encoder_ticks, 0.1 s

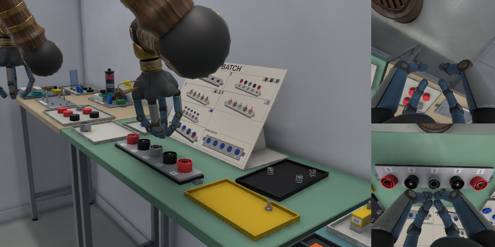R joints 38 44 -102 109 33 -93 27, 542 -6 86, 18 0 -98, 68 72 12, 11, tips 0 -15 178, 15 0 178, 0 15 178, -15 0 178. L joints -5 29 88 114 -31 -112 -111, 286 660 123, 0 0 -100, -96 26 0, 47, tips 0 33 179, 33 0 179, 0 -34 179, -34 0 179. Torso joints 551. Base. Camera 11 -828 371, 58 77 -26, 80 -60 1
2479,2549,892,3293,2427,986,2355,11,0,-15,178,15,0,178,0,15,178,-15,0,178,1989,2374,3052,3346,1695,774,787,47,0,33,179,33,0,179,0,-34,179,-34,0,179,551,0,0,2048

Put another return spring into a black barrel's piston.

2412,2527,909,3281,2387,977,2401,0,0,-6,174,3,0,171,0,2,171,-2,0,171,1990,2375,3052,3346,1695,773,787,47,0,33,178,33,0,179,0,-33,179,-34,0,179,551,0,0,2048
